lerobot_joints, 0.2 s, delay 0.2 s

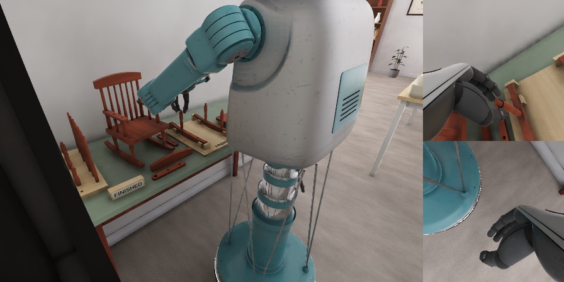R joints 5 33 -81 54 -158 23 -123, 30 -301 465, -67 -6 -74, 74 7 -67, 30, tips 15 24 124, 21 69 125, 4 69 125. L joints 58 16 -71 95 16 -93 82, 522 55 866, 1 -1 -100, -97 -26 -1, 24, tips 15 -27 124, 24 -66 125, 7 -67 125. Torso joints 319. Base. Camera -312 638 1260, 64 -60 -49, -68 -73 0
{"right_j1.pos": 5.1, "right_j2.pos": 33.2, "right_j3.pos": -81.0, "right_j4.pos": 53.9, "right_j5.pos": -158.4, "right_j6.pos": 23.1, "right_j7.pos": -122.7, "right_grip.pos": 31, "right_thumb_x.pos": 14.6, "right_thumb_y.pos": 24.4, "right_thumb_z.pos": 124.0, "right_index_x.pos": 21.1, "right_index_y.pos": 68.9, "right_index_z.pos": 125.4, "right_middle_x.pos": 4.2, "right_middle_y.pos": 69.5, "right_middle_z.pos": 125.0, "left_j1.pos": 57.7, "left_j2.pos": 16.1, "left_j3.pos": -71.4, "left_j4.pos": 95.2, "left_j5.pos": 15.8, "left_j6.pos": -92.9, "left_j7.pos": 82.0, "left_grip.pos": 25, "left_thumb_x.pos": 15.1, "left_thumb_y.pos": -27.3, "left_thumb_z.pos": 124.2, "left_index_x.pos": 24.1, "left_index_y.pos": -66.4, "left_index_z.pos": 125.4, "left_middle_x.pos": 6.6, "left_middle_y.pos": -66.6, "left_middle_z.pos": 124.9, "t1.pos": 319.2, "forward.pos": 0.0, "left.pos": 0.0, "turn_left.pos": 0.0}

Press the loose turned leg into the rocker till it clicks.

{"right_j1.pos": 5.1, "right_j2.pos": 33.2, "right_j3.pos": -81.0, "right_j4.pos": 53.9, "right_j5.pos": -158.4, "right_j6.pos": 23.1, "right_j7.pos": -122.7, "right_grip.pos": 31, "right_thumb_x.pos": 14.8, "right_thumb_y.pos": 24.2, "right_thumb_z.pos": 124.0, "right_index_x.pos": 21.1, "right_index_y.pos": 69.1, "right_index_z.pos": 125.5, "right_middle_x.pos": 4.2, "right_middle_y.pos": 69.6, "right_middle_z.pos": 124.9, "left_j1.pos": 60.4, "left_j2.pos": 15.6, "left_j3.pos": -68.9, "left_j4.pos": 94.2, "left_j5.pos": 18.5, "left_j6.pos": -94.6, "left_j7.pos": 78.9, "left_grip.pos": 25, "left_thumb_x.pos": 15.3, "left_thumb_y.pos": -27.5, "left_thumb_z.pos": 124.3, "left_index_x.pos": 24.0, "left_index_y.pos": -66.4, "left_index_z.pos": 125.4, "left_middle_x.pos": 6.5, "left_middle_y.pos": -66.2, "left_middle_z.pos": 124.8, "t1.pos": 319.2, "forward.pos": 0.0, "left.pos": 0.0, "turn_left.pos": 0.0}
